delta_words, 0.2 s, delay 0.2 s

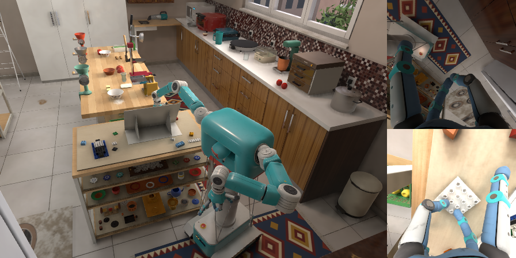R -263 1173 1898, -1 100 0, -15 0 -99, 16, tips 0 -14 123, 92 0 112, 0 15 123, -93 0 111. L 144 1003 810, 0 100 -1, 44 -1 -90, 0, tips 0 5 123, 87 0 116, 0 -5 122, -86 0 116. Base. Camera 1202, 2 56 83, 100 -4 0

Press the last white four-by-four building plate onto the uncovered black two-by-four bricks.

R down 1 tipaway 0 close 10t500505500i504500496m500495500r497500497 L right 0t500498498i499500500m500504498r500500500 B500500500
